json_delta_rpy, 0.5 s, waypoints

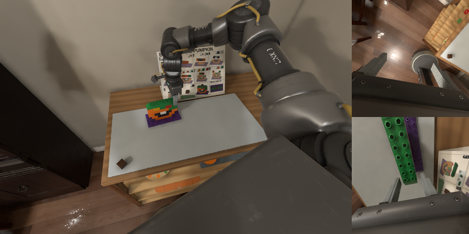R 579 -292 128, 0 0 -100, 98 -20 0, 48. L 495 405 375, 0 0 -100, 0 -100 0, 110. Base. Head -30 50. Camera 117 -39 613, 56 -32 -77, -50 -87 0

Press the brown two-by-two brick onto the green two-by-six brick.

{"right": {"position": {"x": -22.7, "y": 54.5, "z": 52.9}, "rotation": {"roll": 0.1, "pitch": -0.1, "yaw": 5.3}}, "left": {"position": {"x": 0.2, "y": 0.3, "z": -0.5}}}
